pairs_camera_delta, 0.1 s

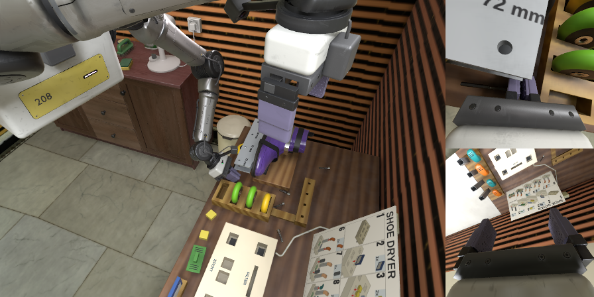R 90 -55 343, 3 70 72, 58 -60 55, 94. L 48 112 1079, 75 58 31, -26 70 -67, 5. Base. Camera 878, -3 -70 -72

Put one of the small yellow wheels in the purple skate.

R: position x=+0 y=+0 z=+0 | L: position x=-5 y=-8 z=+8 rotation rx=-0.3 ry=-6.6 rz=-6.8 grip=-5 | base forward=+0 left=+0 turn_left=+0.0
